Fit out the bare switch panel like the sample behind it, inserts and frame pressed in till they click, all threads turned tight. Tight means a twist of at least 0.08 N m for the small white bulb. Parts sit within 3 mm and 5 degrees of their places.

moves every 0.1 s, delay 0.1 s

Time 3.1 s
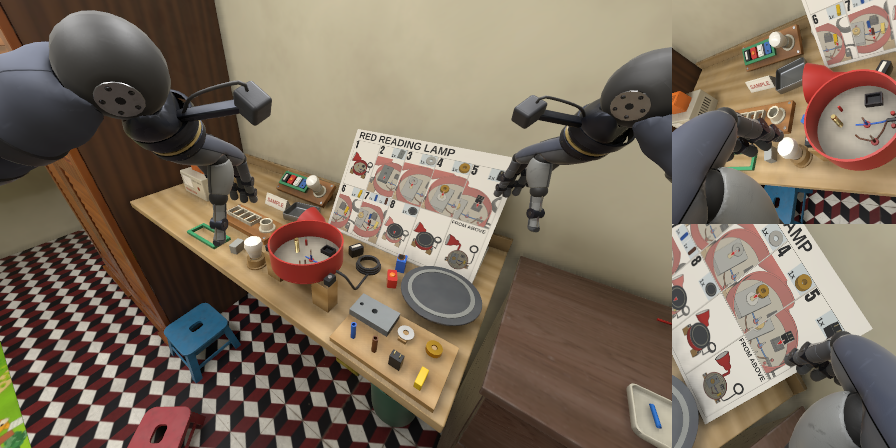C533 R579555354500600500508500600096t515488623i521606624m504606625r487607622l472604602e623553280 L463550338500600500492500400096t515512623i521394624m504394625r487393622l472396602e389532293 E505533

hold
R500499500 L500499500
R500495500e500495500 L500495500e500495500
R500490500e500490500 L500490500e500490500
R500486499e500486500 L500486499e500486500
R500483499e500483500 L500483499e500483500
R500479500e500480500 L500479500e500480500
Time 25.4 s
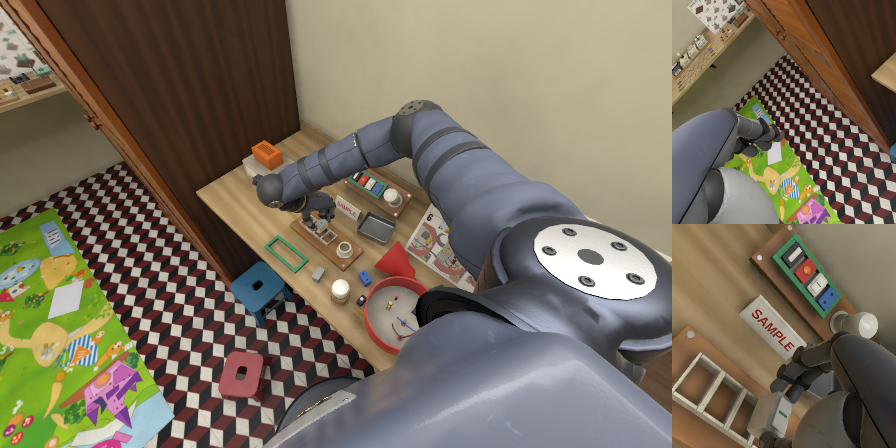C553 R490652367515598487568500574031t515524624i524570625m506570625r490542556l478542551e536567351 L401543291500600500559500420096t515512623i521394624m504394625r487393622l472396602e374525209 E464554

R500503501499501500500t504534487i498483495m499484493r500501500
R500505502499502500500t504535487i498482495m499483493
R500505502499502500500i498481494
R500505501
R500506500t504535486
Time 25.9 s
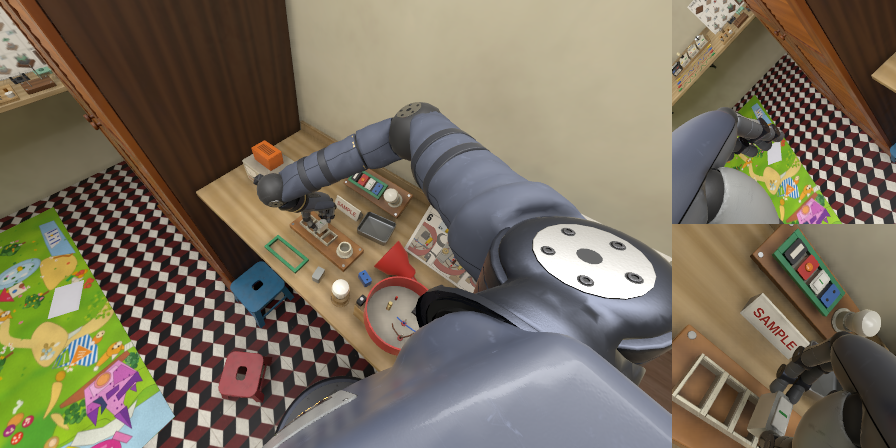C553 R490654367514598485569501572030t515525624i524569625m506570625r490543556l478542551e535568351 L401543291500600500559500420096t515512623i521394624m504394625r487393622l472396602e374525209 E464554

R500506499
R500506499
R500505500
R500505500
R500505500
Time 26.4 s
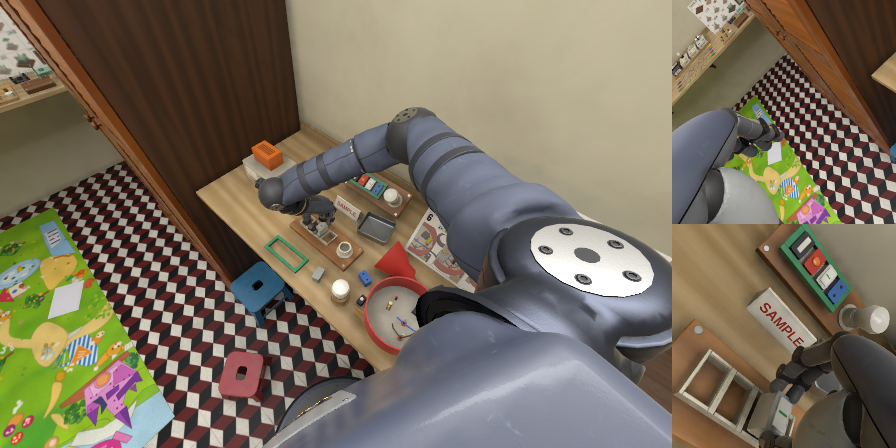C553 R489657367514598485569501572030t515525624i525569625m506570625r490543556l478542551e534570350 L401543291500600500559500420096t515512623i521394624m504394625r487393622l472396602e374525209 E464554

R500505500
R500506500
R500506500
R500505500
R500506500
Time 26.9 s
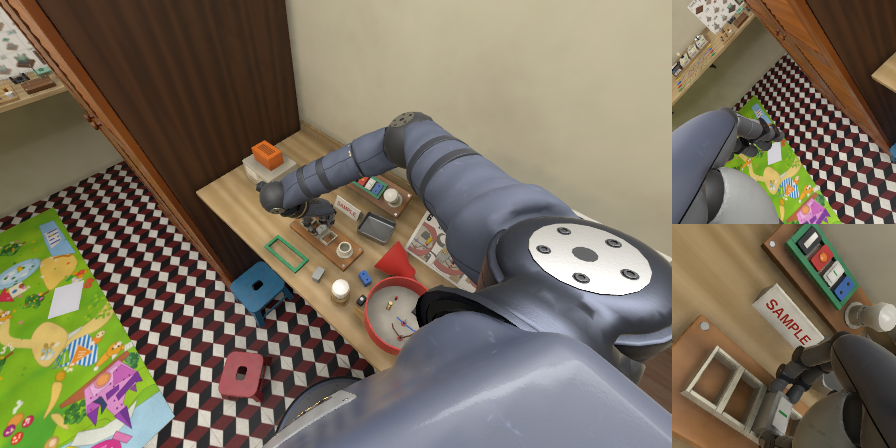C553 R489660368514598485569501572030t515525624i524569625m506570625r490543556l478542551e533571350 L401543291500600500559500420096t515512623i521394624m504394625r487393622l472396602e374525209 E464554

R501508500
R501510499
R501512499
R501515499
R501516499
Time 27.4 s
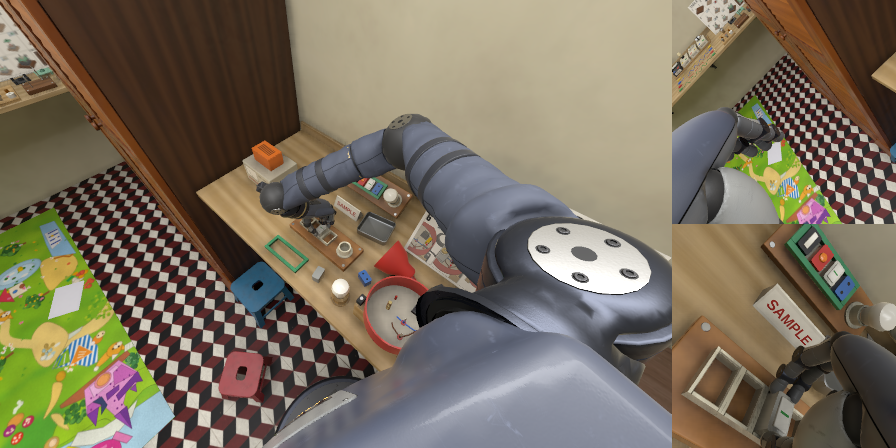C553 R489661369514598486570500572030t513525624i524569625m506569624r490543556l478542551e533572350 L401543291500600500559500420096t515512623i521394624m504394625r487393622l472396602e374526210 E464554

R500501502500500500500
hold
hold
hold
hold
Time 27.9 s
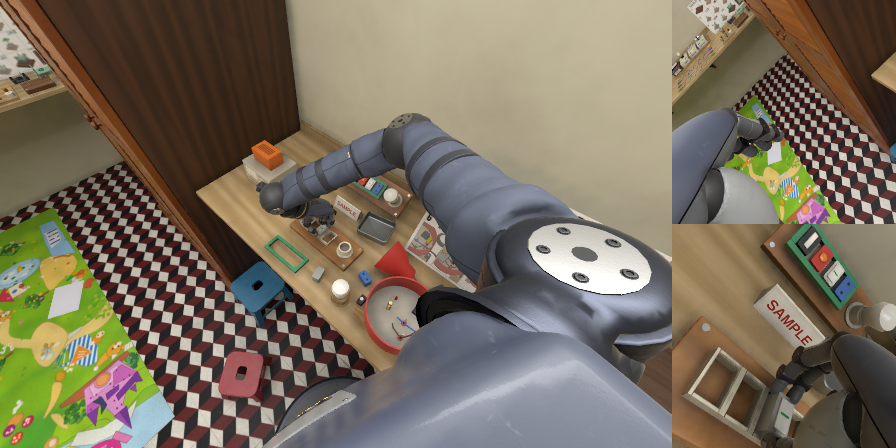C553 R489661368514598486570500572030t513524624i524568625m506569624r490543556l478542551e533571350 L401543291500600500559500420096t515512623i521394624m504394625r487393622l472396602e374525209 E464554

hold
Rt504529490i498486496m500487495
R499501502t501512498i499495499m500495499
R500500502t500499500i500501500m500501500
R500498501t500498500i500502500m500502500
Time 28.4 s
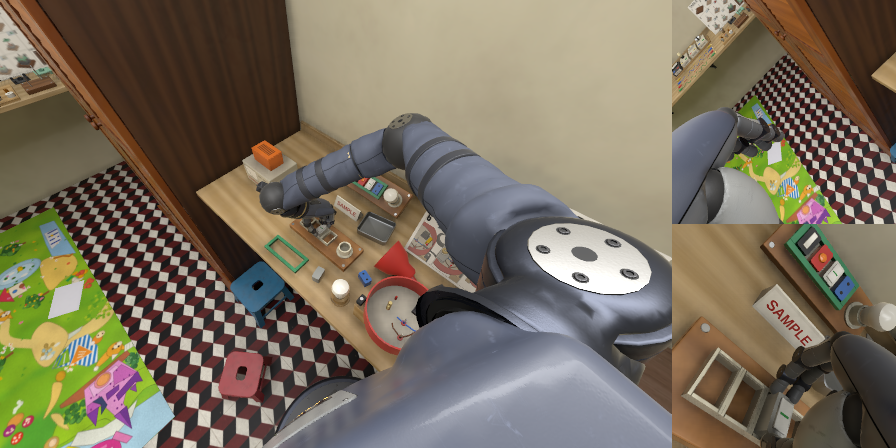C553 R489660368514598486570500572032t513522624i524569625m506570625r490543556l478542551e533571350 L401543291500600500559500420096t515512623i521394624m504394625r487393622l472396602e374525209 E464554

R500487500t501498500i501503500m500503500
R502477498500503500500t501497500i500504500m500504500
R508477491501515501500t501494500i500506500m500506500r500500503l500499501
R514483485502526502500t501496500m500504500r500499504l501498505
R518490481503531502500t501495500i500506500m500505500r500498507l500498504
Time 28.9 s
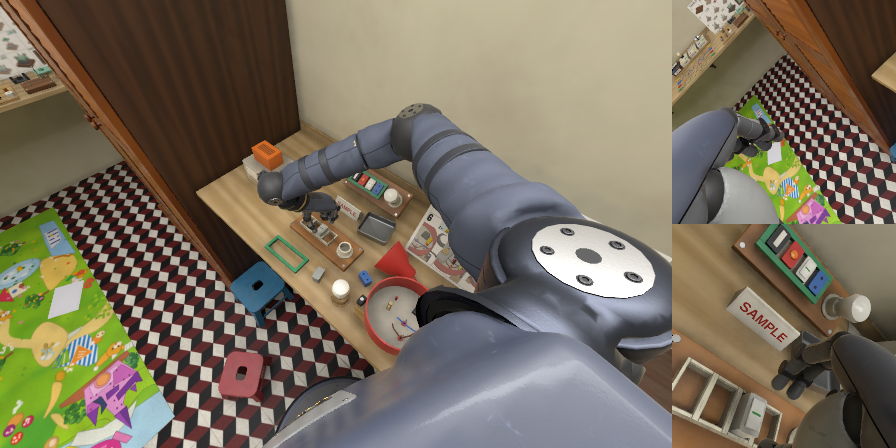C553 R492651365509598485583500556045t514517624i524576625m506577625r490543559l478541553e538568351 L401543291500600500559500420096t515512623i521394624m504394625r487393622l472396602e374525209 E464554

R520496478503532501500r500499504l501499505
R520498478503532501500r500500503l501499504e515497501
R520497477503533500500r500500502l501499504e516495501
R520496476503533500500r500500502l500500502e519498500
R520497476503533500500l500500501e524502498
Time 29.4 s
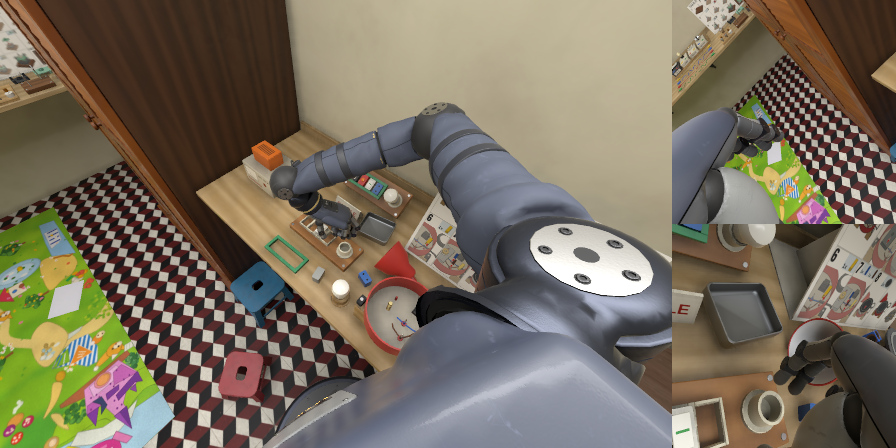C553 R503649352500599489600500497052t515514624i524580625m506580625r490541564l479539559e547568351 L401543291500600500559500420096t515512623i521394624m504394625r487393622l472396602e374525209 E464554

R520497477503533499500r500499501
R520497478503532499500
R519497478503532499500r500499501
R519497477502533498500
R518496477502532498500
